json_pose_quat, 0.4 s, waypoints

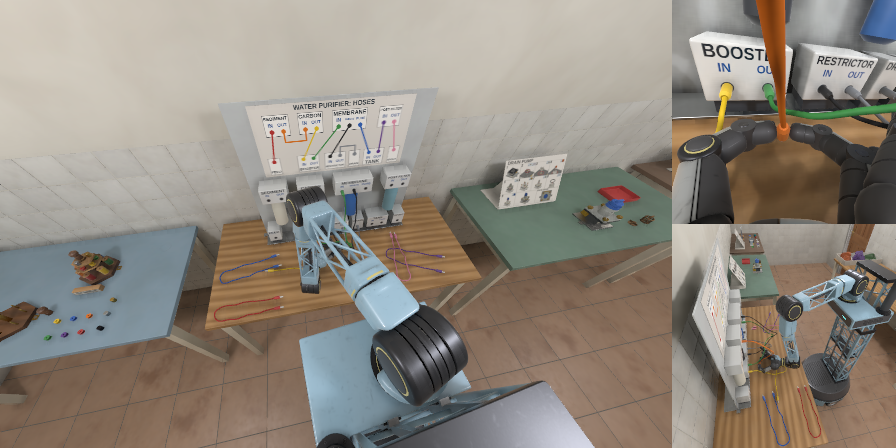R 740 71 847, 92 -35 -20, -34 -94 9, 12, tips 0 -20 158, 30 125 157, 0 16 160, -30 119 162. Base. Head -16 50. Camera 14 182 1892, 62 -18 -77, -28 -96 0
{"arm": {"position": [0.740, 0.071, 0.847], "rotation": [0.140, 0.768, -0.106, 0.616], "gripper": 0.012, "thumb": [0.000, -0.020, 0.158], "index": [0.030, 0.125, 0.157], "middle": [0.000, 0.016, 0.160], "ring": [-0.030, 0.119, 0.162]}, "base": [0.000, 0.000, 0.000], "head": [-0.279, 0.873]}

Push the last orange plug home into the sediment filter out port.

{"arm": {"rotation": [0.141, 0.768, -0.106, 0.616], "gripper": 0.000, "thumb": [0.000, -0.001, 0.147], "index": [0.030, 0.117, 0.163], "middle": [0.000, -0.012, 0.142], "ring": [-0.030, 0.115, 0.165]}}
